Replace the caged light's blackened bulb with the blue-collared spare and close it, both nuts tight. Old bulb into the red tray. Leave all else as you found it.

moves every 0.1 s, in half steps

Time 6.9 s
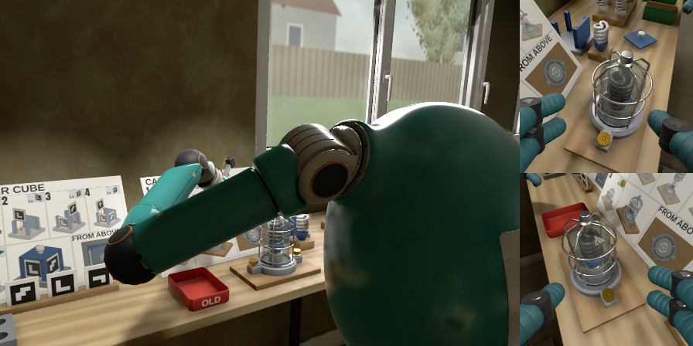C511 R550571541419557484481500598069t500456646i512542647m488542647e654579523 L493571507551557565579500438068t500544645i512458647m488458647e452563400

R486508502
hold
hold
hold
R498510499500500496500t500508500i500492500m500492500 L500510500496500503500t500491500i500508500m500508500
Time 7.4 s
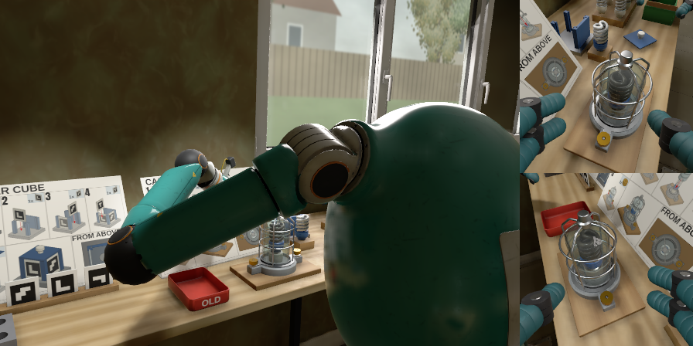C511 R548572541420558483479499598069t500456646i512542647m488542647e652579524 L493571506551557565579500438068t500544645i512458647m488458647e452563400

R496522498502498492500t500512500i500488500m500488500 L500522500492500507500t500488500i500512500m500512500
R492538498504496484500t500512500i500488500m500488500 L499540502486502513500t500488500i500512500m500512500
R487554498507494474500t500512500i500488500m500488500 L501558503480504517500t500488500i500512500m500512500
R483570498507494468500t500512500i500488500m500488500 L501574503475504519500t500488500i500512500m500512500
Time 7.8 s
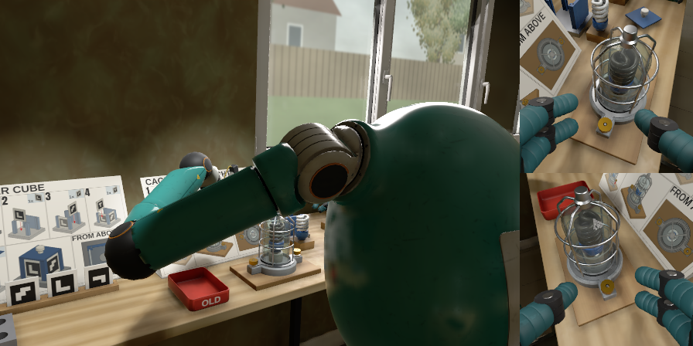C511 R547580541428567483477500597045t500468646i512530647m488530647e650577526 L493580506546567558578500437044t500531646i512470647m488470647e451562403

R484580496509494464500i500492500m500492500 L500582504473504522500t500494500i500505500m500505500
R484582496509494464500t500512497i500491498m500491498e457496518 L501582503471504526500t500489497i500509498m500509498
R484580496510492467500t500503500i500497500m500497500e452500514 L501582503472504524500t500497500i500503500m500503500
R485576494508494471500t500511497i500491498m500491498e457502509 L503578504477504519500t500491497i500507498m500507498
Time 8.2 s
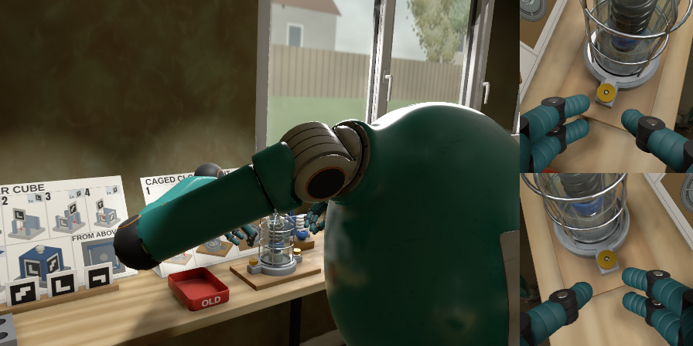C511 R544598541448584485472500596022t500481644i512520646m488520646e641576530 L493598507535584541575500434023t500520644i512479646m488479646e452562413

R488568496507496477500t500522491i500482494m500482494e466504505 L501570503480504517500t500478491i500518494m500518494
R495556497506498485500t500503499i500497499m500497499e479508498 L500556500487502512500t500498500i500502500m500502500
R498542499502498492500t500492503i500504502m500504502 L502542501t500489496i500510497m500510497
R498526499 L500526500499500502500t500513506i500492504m500492504
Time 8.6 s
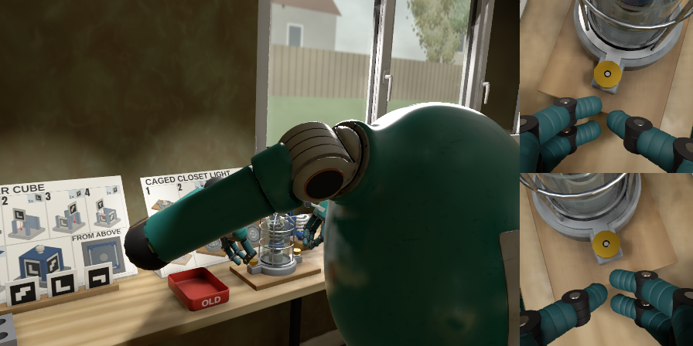C511 R542610540460591487470501595007t500489642i512513644m488513644e636577530 L493611507528590532574500433005t500510642i512488644m488488644e454565418

R500516500 L501516498
R500506500t500497501 L500508500
hold
hold
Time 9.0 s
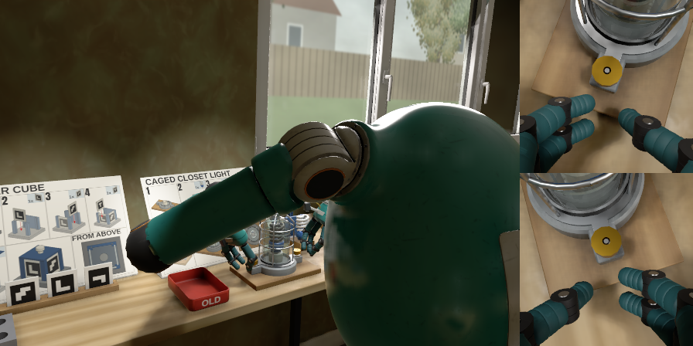C511 R542612540460591486470501595021t500480646i512518647m488518647e636578530 L493614507528591532574500433020t500519646i512482647m488482647e454566418

hold
R488500485502500501500 L503498520
R473500470 L508496542498500499500
R454496467 L523498557
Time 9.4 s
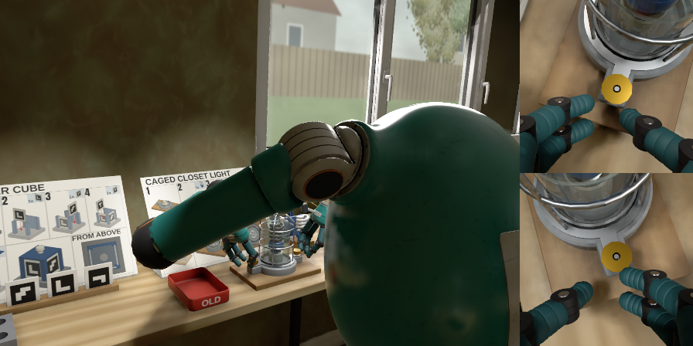C511 R539612537460591488470500595022t500480646i512521647m488518647e634579530 L494613513528591531574500433021t500520646i512482647m488482647e455566422

R438492473500500500500 L539500556
R432494483e435502500 L548494542
R446498504i500490498e448498500 L539496516t500492498
R474502520i500496499m500494499 L524498479t500496499
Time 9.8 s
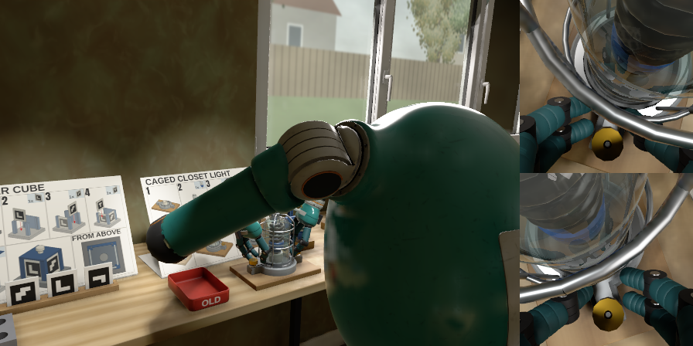C511 R527611537460591487470500595022t500480646i512518647m488520647e622579530 L503613518529591531574499433020t500519645i512482647m488482647e459568432

R507502535i500499500 L508500457e496510464
R540502536m500499500 L483506446
R564502528i500501500 L463512441t500501500m500510497
R571504519t500508498 L453514456i500502499m500513496
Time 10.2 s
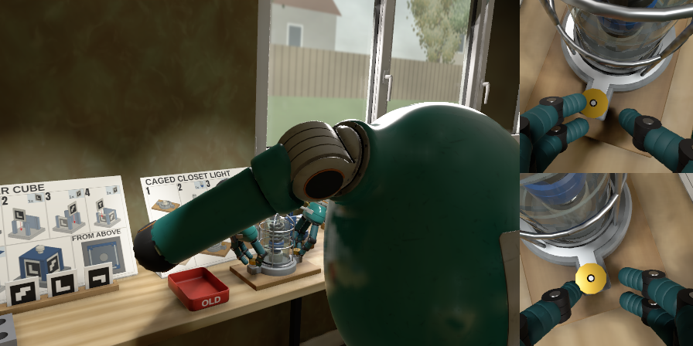C511 R536612542460591488470500595026t500475647i512518647m488519647e628577531 L498612509528590533574502433024t500519645i512476647m488480647e456568422

R552504495t500512497 L455518479i500507498m500506498
R519504472t500504499 L474510511i500506499m500501500
R489498465t500501500e492514489 L494492538i500502500m500499501
R461496467e459512492 L520494553m500498501
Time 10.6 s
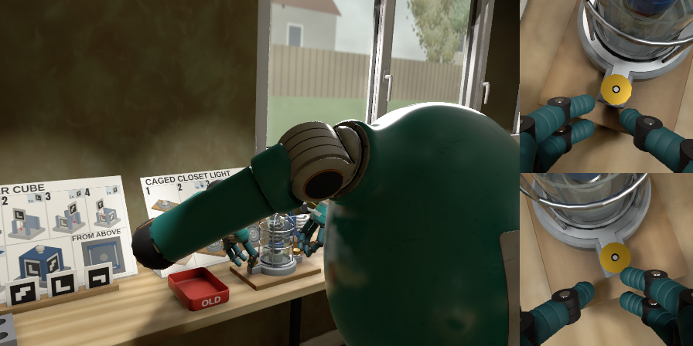C511 R539612537460591488470499596022t500481645i512522647m488519647e634579530 L494613512529591531574500433021t500520645i512482646m488482646e456566422

R440494472t500499500 L536498557i500499500
R434494484i500493499 L544494541t500498500
R446498504i500490498 L537498515t500492499
R473502522i500496499m500494498 L526500480
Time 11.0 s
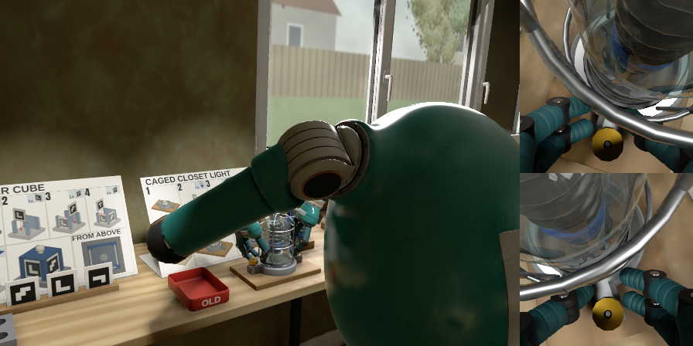C511 R528611536460591488470500595022t500481645i512519647m488521648e623578531 L502613519528591531574499433022t500520646i512482646m488482647e459568432

R505502534i500499500 L508500457t500499500
R540502536i500501500 L483504446
R564502528e556500500 L461510440m500510497
R572504517t500508498m500501500e564504494 L453512456m500513497
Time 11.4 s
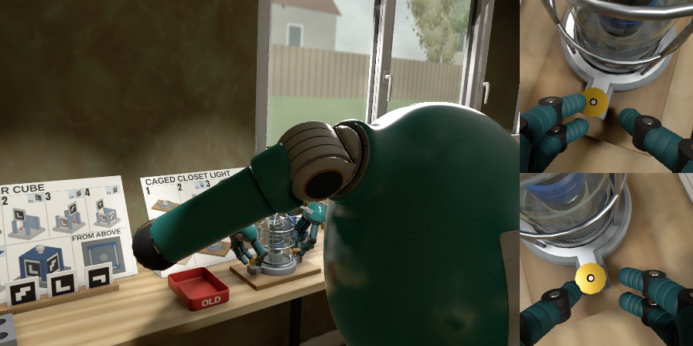C511 R536611542460591488470500595026t500475647i512518647m488518646e628577531 L498611509528590533574501433024t500519646i512476647m488480647e456567422

R552504495t500512497e550508490 L456516480i500507499m500506499
R518504473t500504499 L473508513i500506500m500501500
R489498465t500501500 L493492539i500502500
R460496464t500499501 L520496553m500498500e519510555
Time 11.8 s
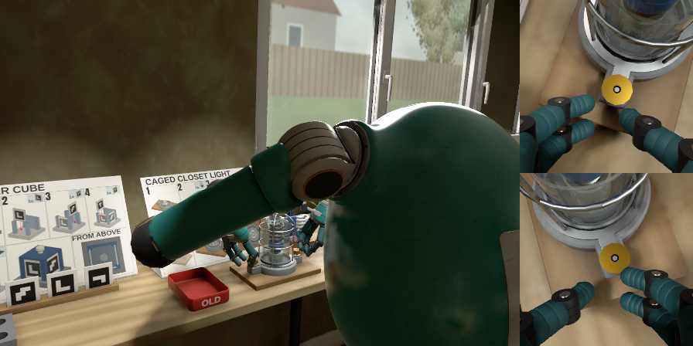C511 R538612537460591488470499596022t500481645i512522647m488519646e634579529 L494613513529591531574500433020t500519646i512482646m488482646e455566423

R440494472 L537498555i500499500
R434496484i500493499 L546494542
R446498504i500490498m500498500 L539496516t500493498
R475502523i500496499m500493499 L526500480
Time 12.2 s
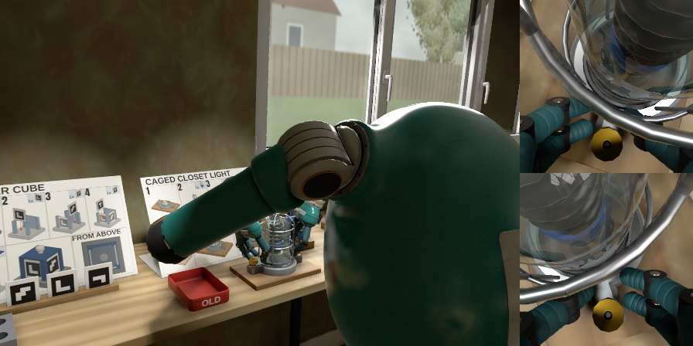C511 R527611536460591487470500595022t500481646i512518647m488521647e622578531 L503612518529591531574499433022t500520646i512481647m488481646e459568432

R507502535i500499500 L508500459
R540502536m500499500e535496502 L483506446t500501500
R564502528e557502498 L461512440t500501500m500510498
R572504517t500508497 L453512456m500514497
